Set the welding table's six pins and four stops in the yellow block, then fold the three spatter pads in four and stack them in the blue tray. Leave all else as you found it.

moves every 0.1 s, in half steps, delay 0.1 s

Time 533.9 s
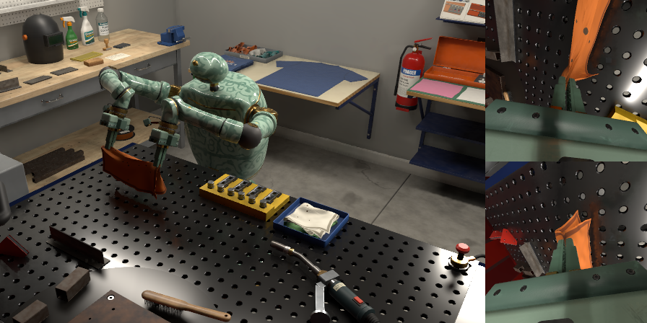C528 R372717685474588461549547573002e358675773 L424718649474588461550547573005e507690658

hold
hold
hold
hold
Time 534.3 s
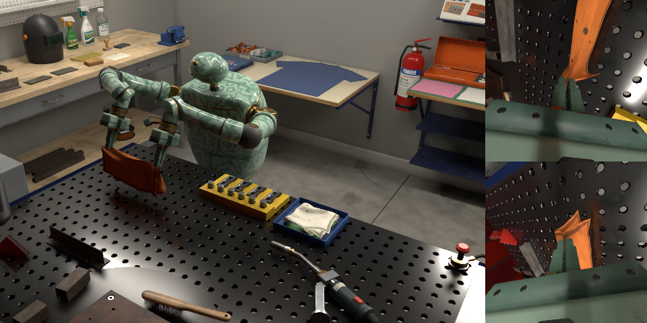C528 R372717685474588461549547573002e358675773 L424719649474588461549547573005e507690658

hold
hold
hold
hold
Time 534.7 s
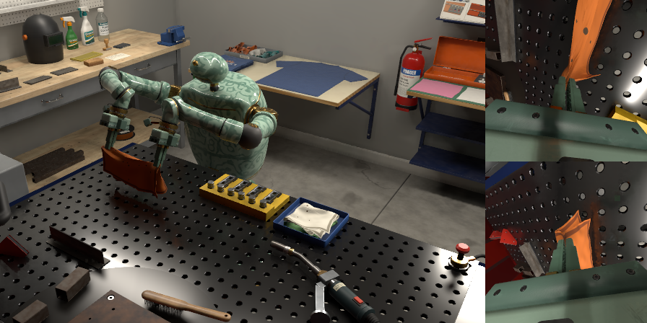C528 R372717685474588461549547573002e357675773 L424719649474588461549547573005e507690658

hold
hold
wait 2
R506498510502502499500 L508498509502500499500
R512498521505502497500 L515498521505500497500
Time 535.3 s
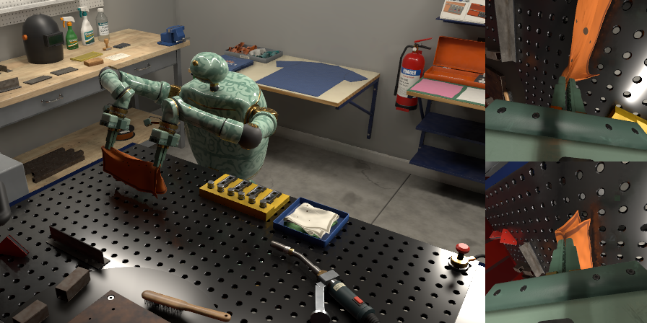C528 R372717685474588461549547573002e357675773 L424719649474588461549547573005e507690658

R522494533507500496500 L522496533506500494500
R528494544510500494500 L529494541509500492500
R532494550512500493500 L534494549511500491500e515480502
R536494553514500492500 L537494555513500490500e514478503
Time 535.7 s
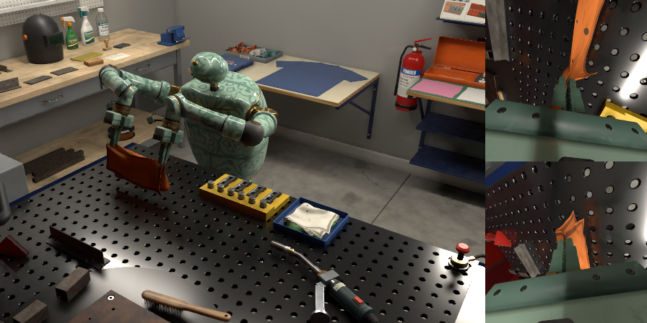C528 R376717691477591465551541575002e357673775 L428718655477591465551542575005e509687658

R538494556515500491500 L538496556514500489500
R537496557515500491500 L538494556514498489500
R537494557515500491500 L539494558514498489500
R539496558515500491500 L539496558514500489500
